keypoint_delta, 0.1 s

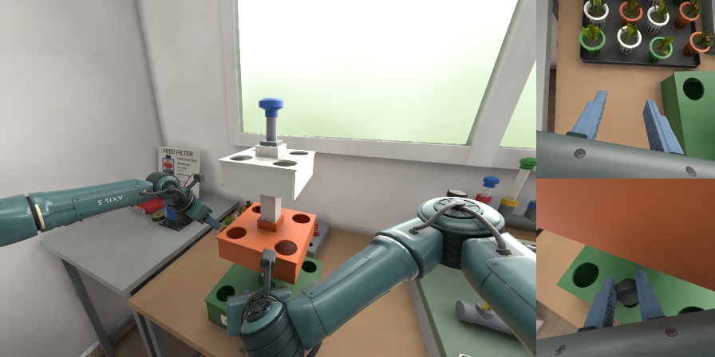R -29 384 302, -16 62 77, 98 0 20, 25. L -183 343 522, 37 81 45, 77 0 -63, 46. Base. Head 0 20. Camera 500, 0 34 94, 100 0 0

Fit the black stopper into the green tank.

R499497503526507500478507490 L500500500 B500500500 E500501
